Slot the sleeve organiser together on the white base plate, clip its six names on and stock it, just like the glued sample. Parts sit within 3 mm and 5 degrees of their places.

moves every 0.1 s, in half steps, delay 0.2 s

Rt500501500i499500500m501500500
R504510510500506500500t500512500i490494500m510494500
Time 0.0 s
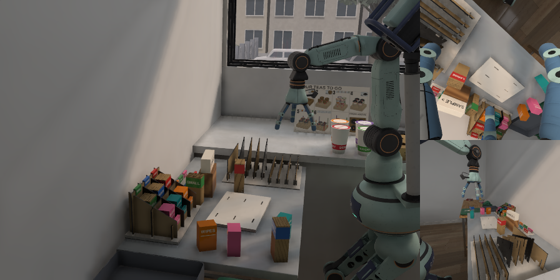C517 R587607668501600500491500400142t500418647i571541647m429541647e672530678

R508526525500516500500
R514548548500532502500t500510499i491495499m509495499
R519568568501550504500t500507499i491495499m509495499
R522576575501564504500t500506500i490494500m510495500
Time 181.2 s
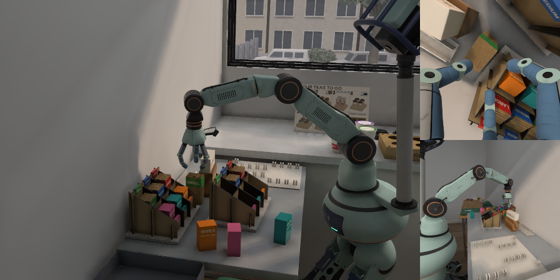C517 R486643645502600508482508402056t500464647i531518647m469518646e571567646

hold
R500500500500500502500
hold
hold
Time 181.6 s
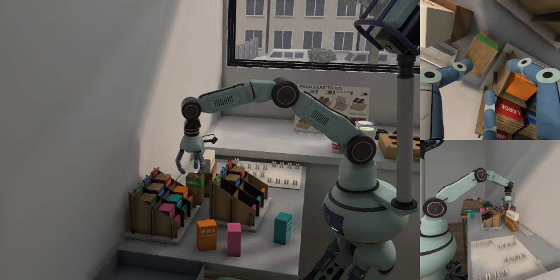C517 R485647645503600509472509404056t500464647i531518647m469518646e569570645

Rt500495500i496498500m504498500
Rt500479500i494497502m506497502
Rt500479500i494497502m506497502
Rt500484500i494497502m506497502
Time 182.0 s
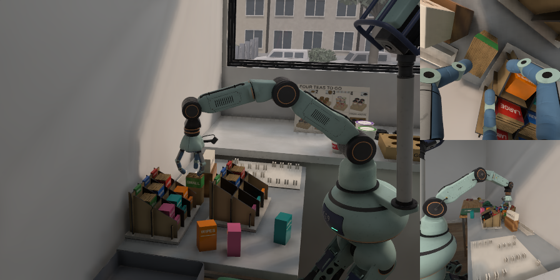C517 R485648645502600508472509404056t500461647i530517647m470517646e569569645

Rt500493499i492496500m508496500
Ri491495499m509495499
Ri490494499m509494499
Ri491495498m509495498
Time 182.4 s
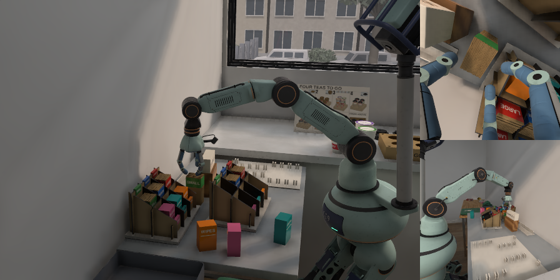C517 R485647645502600508472509404057t500441647i522513649m478513648e569569645

hold
hold
Rm501499500
hold
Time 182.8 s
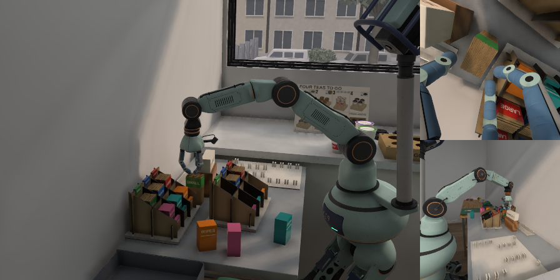C517 R485647645502600508472509404043t500440646i512507647m488507647e569569645

R500502500
R500510502500500498500
R501518504
R502530502500500498500
R500536500
R500532502
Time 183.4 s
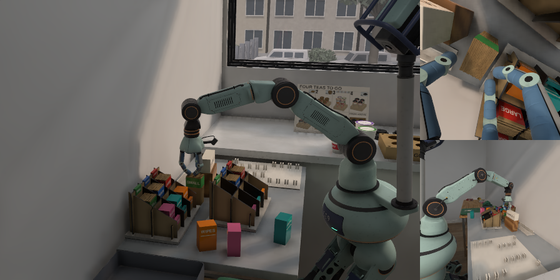C517 R485649645503600509472509404042t500440646i512507647m488507647e569570645

R501520504
R501508504
hold
hold
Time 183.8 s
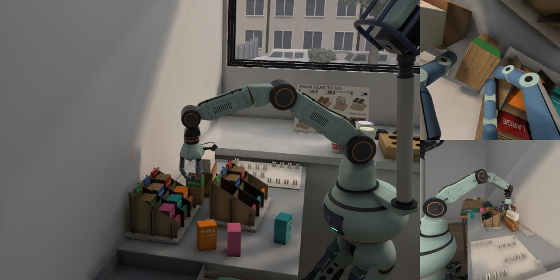C517 R485656646504600509472509404042t500440646i512507647m488507647e567572646

Rt500511500
hold
hold
Rt500504500
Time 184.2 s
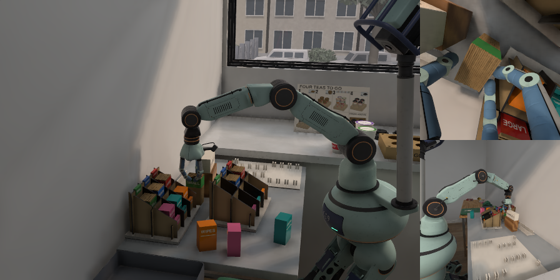C517 R485656646504600509472509404038t500446646i512507647m488507647e567572646

Rt500506500i500499500
Rt500508500m501499499
Rt500509500i500498500
Ri501497499m501497498
Ri500495499m501496499
Ri500494499m501494499
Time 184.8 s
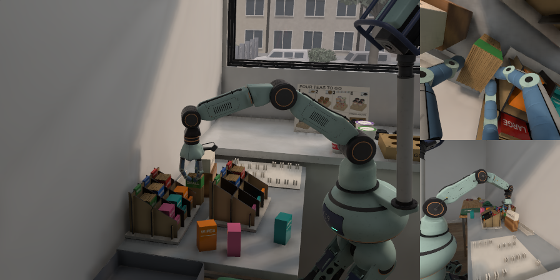C517 R486656646504600509472509404035t500452647i512508647m488509647e568572646

hold
hold
R500490500
R500472500498496500500
R500440500498484500500
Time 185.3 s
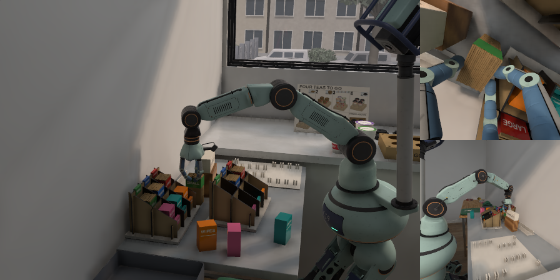C517 R486656646504600509472509404035t500451647i512507647m489508647e568572646

R500410500500470502500
R502388500500456502500
R504380499500446502500
R512384490499440504500
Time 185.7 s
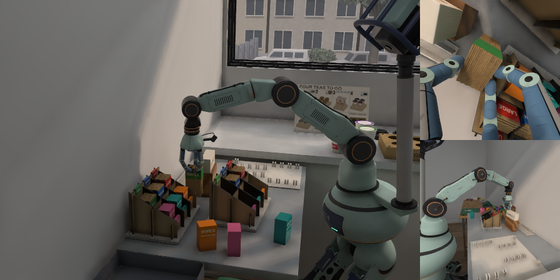C517 R485644646502600508483508402035t500451647i512507647m489507647e570568646

R525392481499438504500
R545412465502438502500
R558434451503438503500
R571454438503436505500
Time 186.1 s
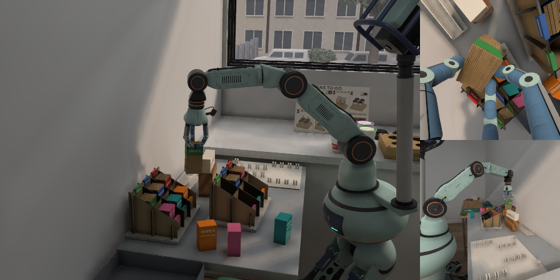C517 R488619644496600507526508404035t500451647i512507647m489507647e577559646

R581472432503436505500
R586486429505438503500
R588492425507438504500
R589494424505444503500
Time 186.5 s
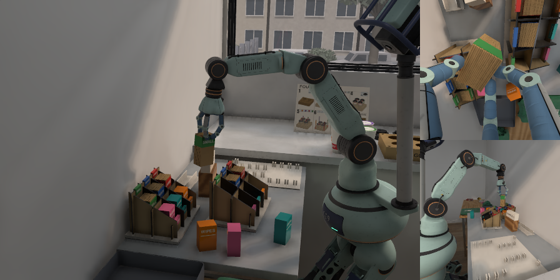C517 R502608632490599506567511427035t500451647i512507647m489507647e595545642

R584496428505454503500
R560512450504466501500
R530526474502480500500
R508522492500492498500
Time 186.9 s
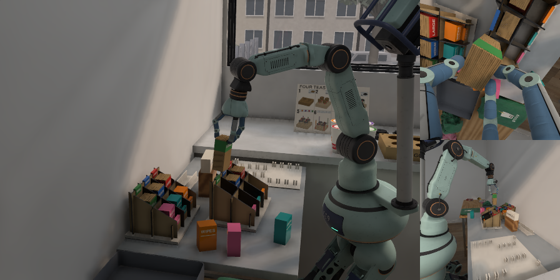C517 R521607616484599506590517460035t500451647i512507647m489507647e612536642

hold
R500500500498500500500
hold
hold
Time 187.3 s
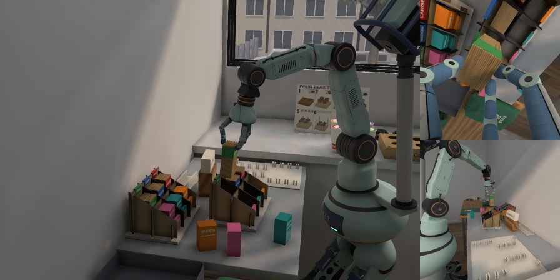C517 R525611612484599505594517470035t500451647i512507647m489507647e615535642

R494506499
R490514500502502500500
R494536501502504500500
R498558500502504500500
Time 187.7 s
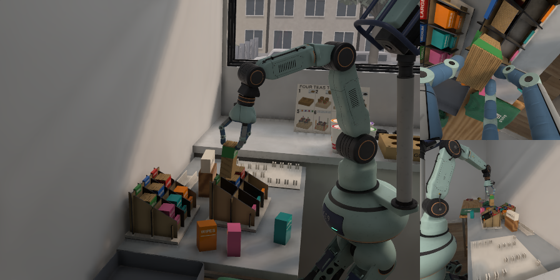C517 R525611612484599504594517469035t500451647i512507647m489507647e615536642

R500574500
R500580500
R502586500
R500584500500500500500
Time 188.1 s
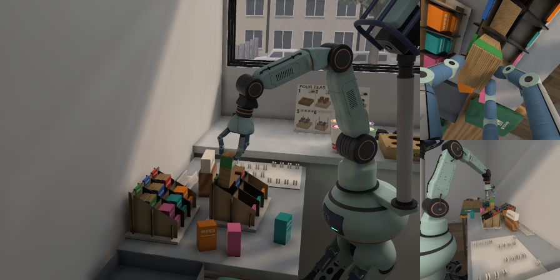C517 R524621612484599506593517468035t500451647i512507647m489507647e611537640

R500580500
R500574500
R502556500
R502536500
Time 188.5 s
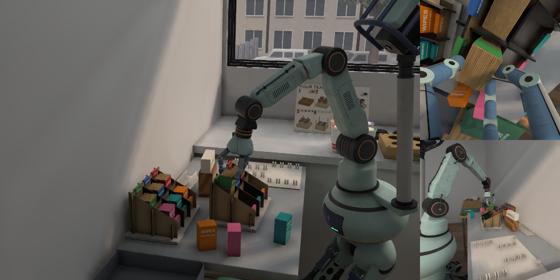C517 R524641612484599506593517468035t500451647i512507647m489507647e606540638

R500518500
R500506500
hold
hold
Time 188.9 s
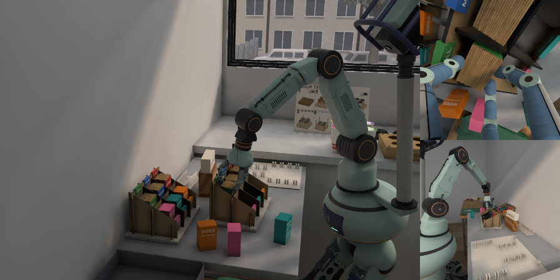C517 R524650612484599506593517468035t500451647i512507647m489507647e602542636

hold
R500504500
R500510498
R500512498
R500512500
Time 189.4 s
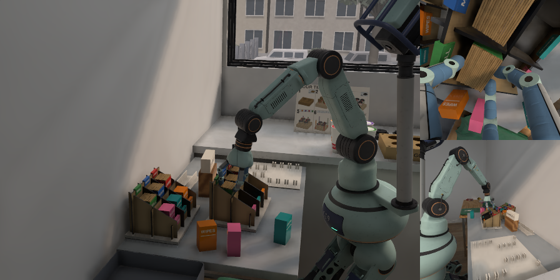C517 R524651612484599506593517468035t500451647i512507647m489507647e602542636

hold
hold
hold
R502504498t500500499i499500500m499500500
Rt500501500i500500501m501500500
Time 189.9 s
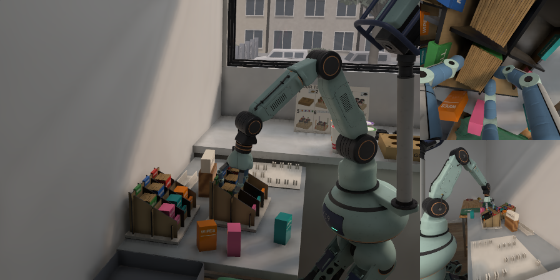C517 R524653612484599506593517468035t500451647i512507647m489507647e601542636

R502502498t500498500i502501500m498501500
R502494500t500497501i504502500m496502500
R502456500t500497500i504502499
R502422500
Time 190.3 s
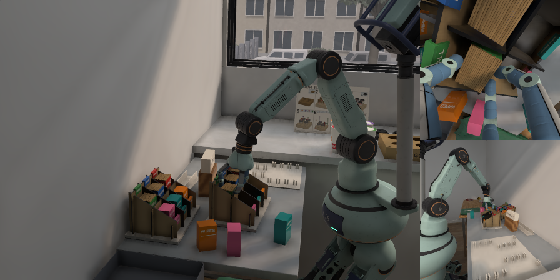C517 R525653612484599506593517468037t500449647i513508647m488508647e601542636

R502440500t500501500i508504500m492504500
R500476500t500504500i516509500m484509500
Rt500507500m485508500
Rt500509500
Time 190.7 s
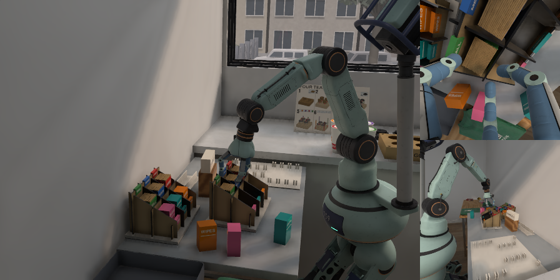C517 R525641612484599506593517468048t500447647i519511647m482511647e606539638

Rt500509500
Rt500509499
Rt500508499
R501504488500498498500
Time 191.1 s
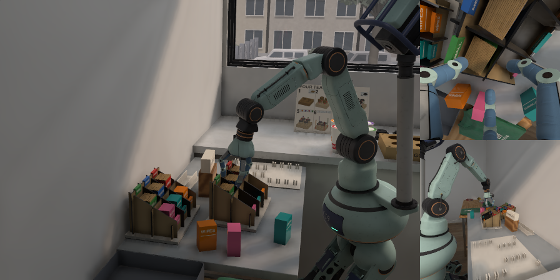C517 R525641612484599506593517468060t500456647i531518647m470518647e606539638

R502508464500496498500
R502514429498490498500
R504518392499484496500
R506524372498480491500
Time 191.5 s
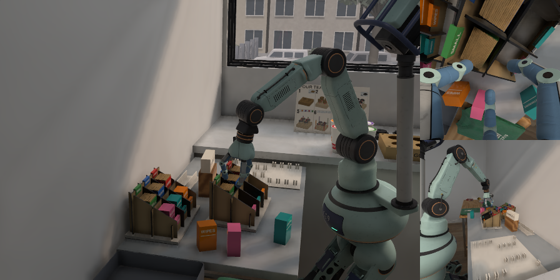C517 R525642609485599506594516469056t500464646i531518647m469518647e605540637

R507526360498476491500
R506526362495474493500
R506524364495476493500
R504530388497482495500
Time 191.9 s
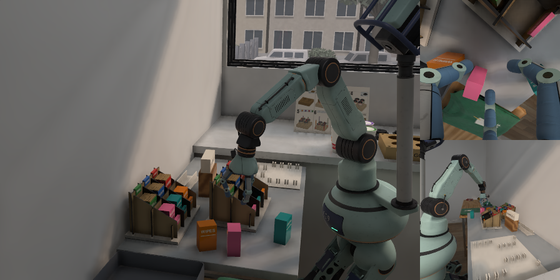C517 R526647583489599504598511483056t500464646i531518647m469518647e598547625

R503540433497488497500
R501534469497494497500
R500516492498498500500
hold
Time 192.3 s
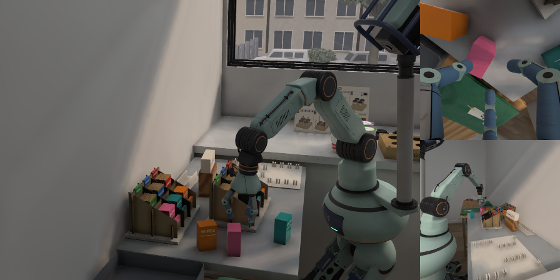C517 R527654559493600501600507496056t500464646i531518647m469518647e592558613

hold
Rt500487500i492495500m508495500
Rt500479500i494496502m506496502
Rt500481500i494496502m506496502
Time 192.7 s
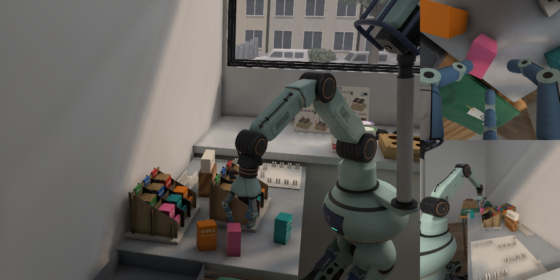C517 R528656558493600500600507497056t500464646i531518647m469518647e591559612

Ri494496501m507496501
Ri492495500m508495500
Ri491495499m509495499
Ri490495498m509495498
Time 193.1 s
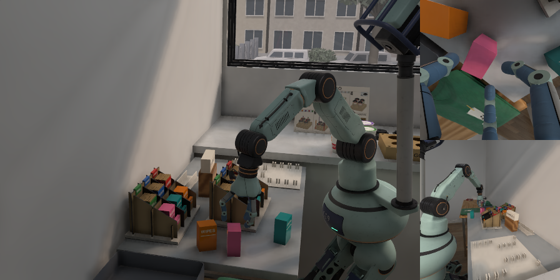C517 R527656558493600500600507497057t500443646i523513649m478513649e591559612

hold
Rm504498499
hold
hold
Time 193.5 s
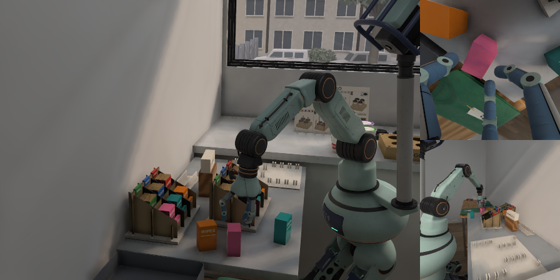C517 R527656558493600500600507497042t500443646i513508647m487507647e591559612

R500508500500498500500
R500516502498496500500
R500528502498496500500
R498536502
R496530499
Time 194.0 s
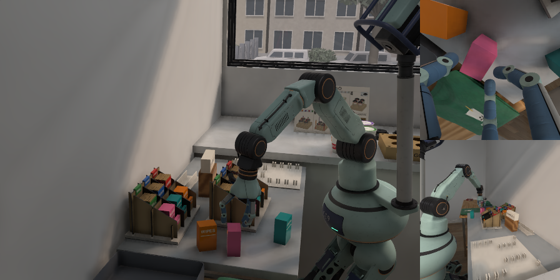C517 R527657559493600500600507499041t500442646i512507647m488507647e591559612

R496520499
R498510500
hold
hold
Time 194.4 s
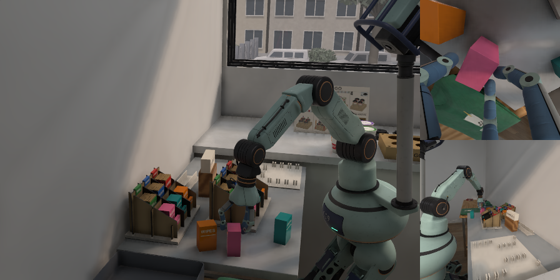C517 R527664559493600499600507499041t500442646i512507647m488507647e589561611

hold
Rt500511500
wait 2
Rt500504500
Rt500505500i499499500
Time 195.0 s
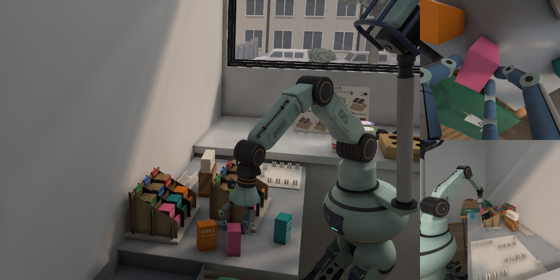C517 R527664559493600499600507499036t500450647i512507647m488507647e589562611

Rt500506500i499498500m501498499
Rt500506500i499497500
Rt500506500i499496499m501496499
Ri499495499
Rt500506499i499495498m501495499
hold
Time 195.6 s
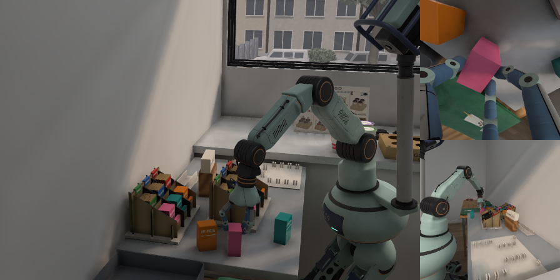C517 R527664559493600499600507499034t500453647i512507647m488507647e589561611

hold
R500488500
R500470502
R503440507500504502500
R505414515502508502500
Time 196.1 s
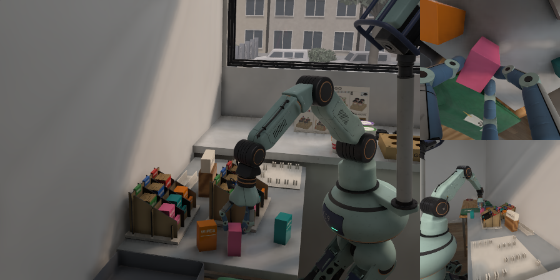C517 R527663559493600499600507499033t500453647i512507647m488507647e589561611

R512400539502512502500
R519404564501516504500
R527424588503518505500
R532444605503520505500
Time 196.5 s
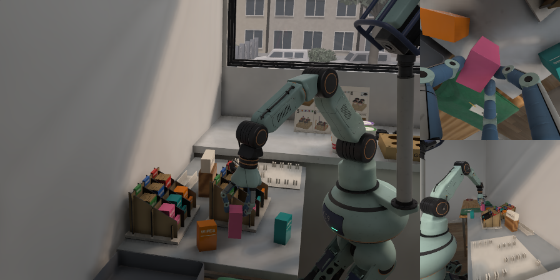C517 R528647563492600500599508494033t500453647i512507647m488507647e595553616

R532460614503520505500
R533468618503518505500
R532474616503516505500
R530480603501514504500
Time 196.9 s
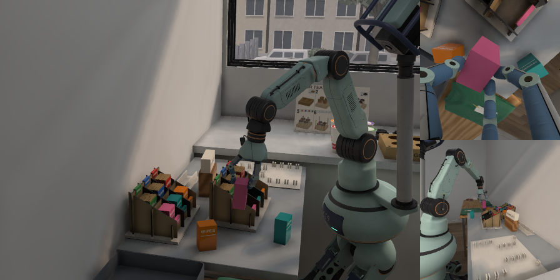C517 R534633584488599502597513480033t500453647i512507647m488507647e608540631

R521500572502510502500
R510520539502506500500
R503520515
hold
